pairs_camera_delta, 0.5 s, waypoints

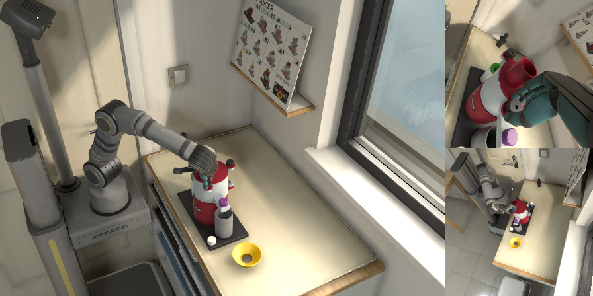R -50 109 1377, 0 78 62, 15 -62 77, 20, tips 12 22 105, 18 54 106, 3 55 106. Base. Camera 1177, 0 -78 -62

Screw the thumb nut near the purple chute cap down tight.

position x=+1 y=-1 z=+2 rotation rx=+0.0 ry=+44.0 rz=+35.3 grip=-16 thumb thumb_x=+2 thumb_y=+13 thumb_z=-4 index index_x=+0 index_y=-6 index_z=-3 middle middle_x=+0 middle_y=-4 middle_z=-2 | base forward=+0 left=+0 turn_left=+0.0
